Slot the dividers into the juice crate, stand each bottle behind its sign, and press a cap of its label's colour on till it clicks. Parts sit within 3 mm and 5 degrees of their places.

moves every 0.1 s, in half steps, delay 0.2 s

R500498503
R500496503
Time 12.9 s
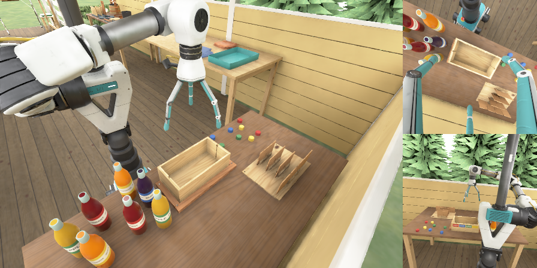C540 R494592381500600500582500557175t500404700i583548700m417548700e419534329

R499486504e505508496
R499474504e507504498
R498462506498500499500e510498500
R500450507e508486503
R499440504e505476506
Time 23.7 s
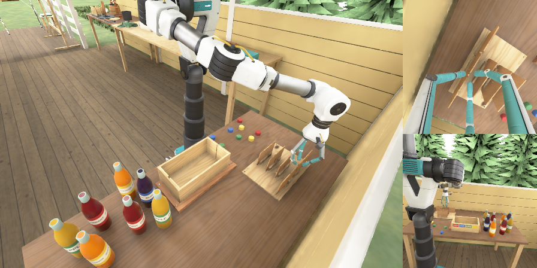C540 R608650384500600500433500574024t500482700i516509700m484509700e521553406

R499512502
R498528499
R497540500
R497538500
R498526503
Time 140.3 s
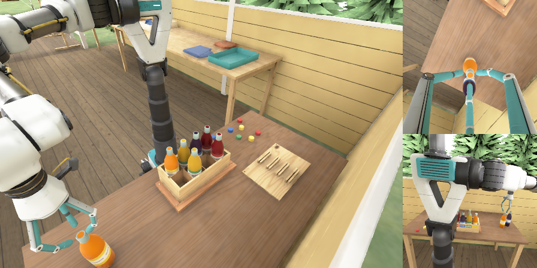C540 R424623300500600500567500426036t500475700i521512700m479512699e367531371

R502538504
R502536504
R499530504
R499520504
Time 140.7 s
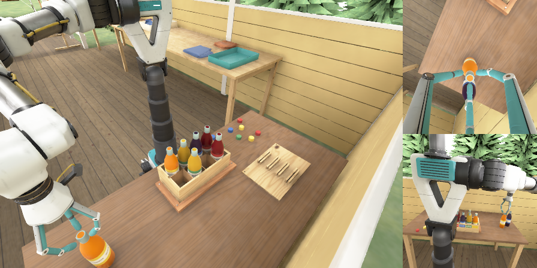C540 R424629300500600500567500426036t500475700i521512700m479512699e368534371

hold
hold
hold
R500496503
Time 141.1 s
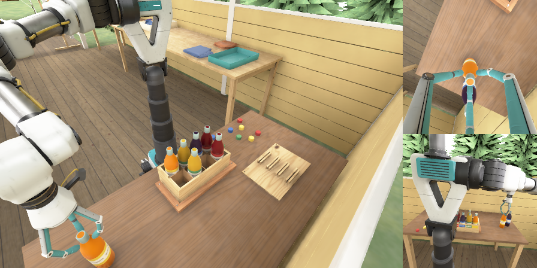C540 R424632300500600500567500426036t500475700i521512700m479512699e369535371

hold
Rt500507500i495497500m504498500
Rt500512500i490494500m509495500
Rt500504499i495497499m504498499
Rt500509497i488493496m512493497
Rt500516494i481489492m519489493
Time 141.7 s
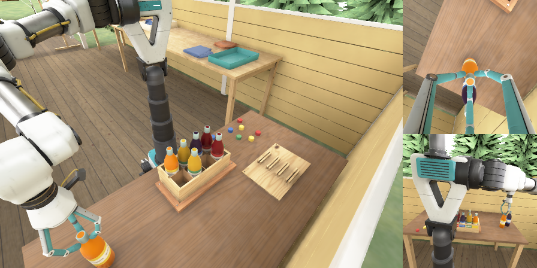C540 R424632300500600500567500426021t500483700i515508700m484509699e369535371

Rt500513496i484491494m516491494
R499486504i484491494
R501472506m516491494
R511454513i483491494
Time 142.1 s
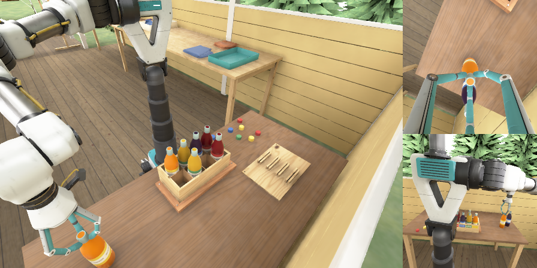C540 R424632300500600500567500426018t500485698i514508699m486508699e369535371

R526438529t500513496i481489493m518489493
R545426550t500515494i479488491m521488491e489474502
R561422569t500516494i478487490m522488491e493474500
R573422583e496474499
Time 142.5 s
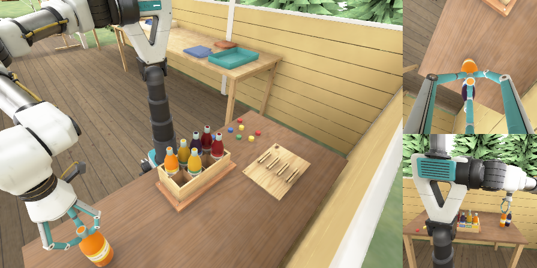C540 R427625303500600500567500426018t500485698i513508699m486508699e367533372

R578426590e502474497
R580428594
R583432596
R585440597
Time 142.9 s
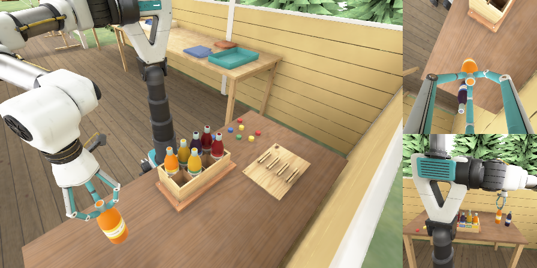C540 R440613317500600499567499426017t500486698i513508699m486508699e366528372

R587446598
R588454599
R589460602e539486487
R590468603e548488485
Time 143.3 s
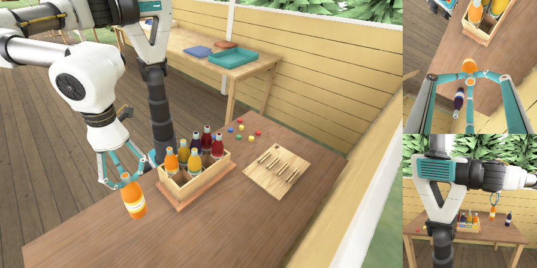C540 R452605330500600499567499426017t500486698i513508699m486508699e368526371

R592476605e556490484
R592484605e561496485
R590488603e565496486
R582490595
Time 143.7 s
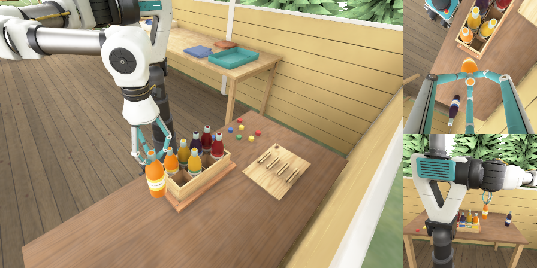C540 R469601349500600499567500426017t500486698i513508699m486508699e379524368

R570492581
R551500559
R530514537t500515495m523488490
R514520518
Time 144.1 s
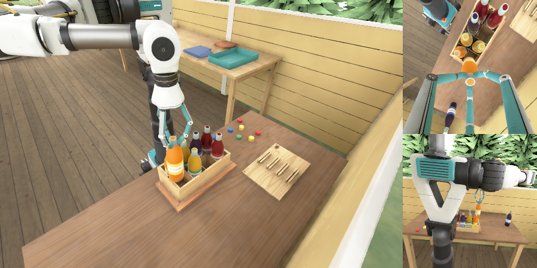C540 R481601362500600500567500426017t500486698i513508699m486508699e390524366

hold
R499504504
hold
hold
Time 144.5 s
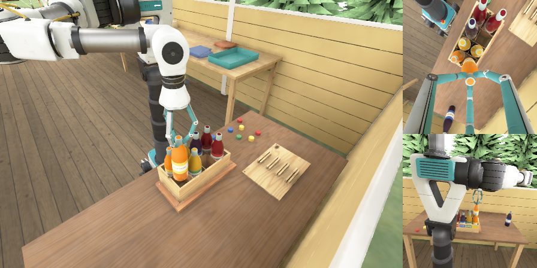C540 R483604364500600500567500426017t500486698i513508699m486508699e391526366

hold
R503498502
R504506501
R503526502
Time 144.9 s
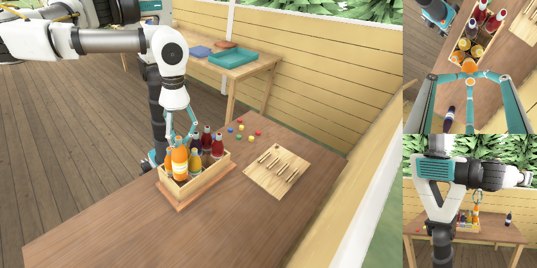C540 R483604364500600500567500426017t500486698i513508699m486508699e391526366

R503550502
R500572503
R499586504e506538502
R499584504e503536502
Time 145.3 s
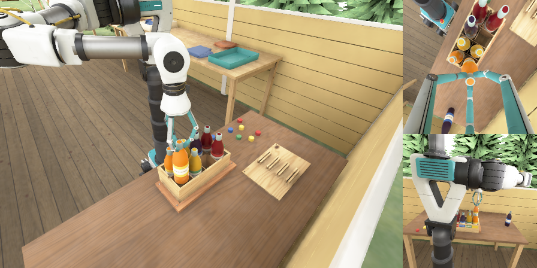C540 R483612364500600500567500426017t500486698i513508699m486508699e392530366

R499574504e503532502
R500560503
R500544503
R500524503
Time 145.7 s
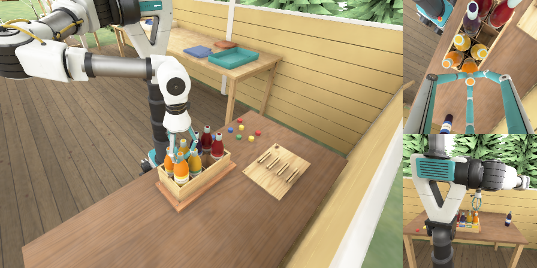C540 R483626364500600500567500426017t500486698i513508699m486508699e393535366

hold
hold
hold
hold
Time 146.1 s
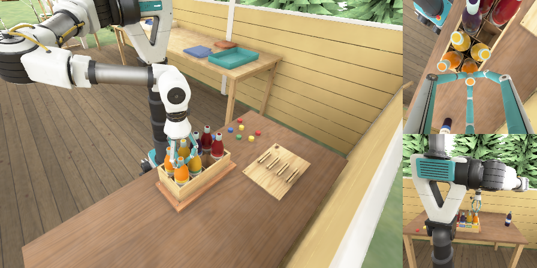C540 R483630364500600500567500426017t500486698i513508699m486508699e393537366

R500498503t500507498i488494496m512494496
Rt500501500i500500501m500500501
R502498504t500499500i501500500m499500500
Rt500499500i501501500m499501500
Rt500498499i501501499m499501499
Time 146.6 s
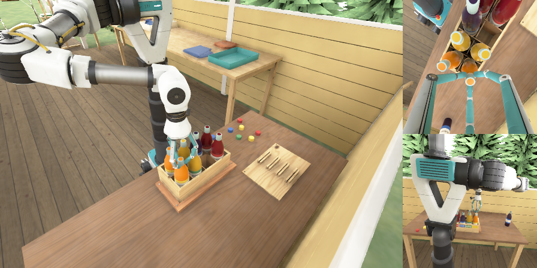C540 R483630364500600500567500426021t500484699i515509700m485509700e393537366

Rt500498499i502501499m498501499
Rt500493500i506503500m495503500
Rt500492501
Rt500493501
